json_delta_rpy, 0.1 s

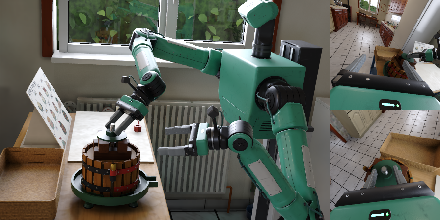R 647 154 250, 70 31 -64, 41 -91 0, 49. L 539 417 312, 88 -42 -20, -40 -91 13, 110. Base. Camera 889 1539 801, -27 -91 -32, -96 26 7

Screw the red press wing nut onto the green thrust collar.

{"right": {"position": {"x": -7.9, "y": -10.5, "z": 8.4}, "rotation": {"roll": -0.7, "pitch": 0.4, "yaw": 0.8}}, "left": {"position": {"x": -0.1, "y": 0.3, "z": 0.0}}}
